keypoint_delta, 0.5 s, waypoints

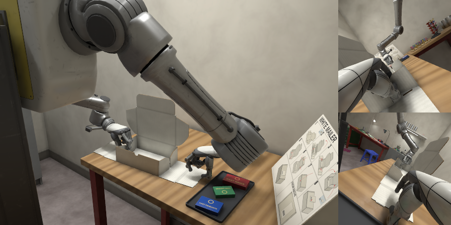R 111 592 926, -26 97 2, -82 -23 52, 24, tips 15 23 122, 17 78 124, 7 47 80, -11 43 71. L -187 588 1104, 41 85 -34, -71 53 46, 0, tips 20 -48 118, 19 -63 127, 7 -48 67, -11 -47 59. Base. Camera 618, 0 34 94, 100 -1 0

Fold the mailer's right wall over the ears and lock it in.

R502500502496499502504501498t500500500i500500500m500500499r500500499 L501509501497500496498500496t501483494i505527481m500500500r500500501 B500500500
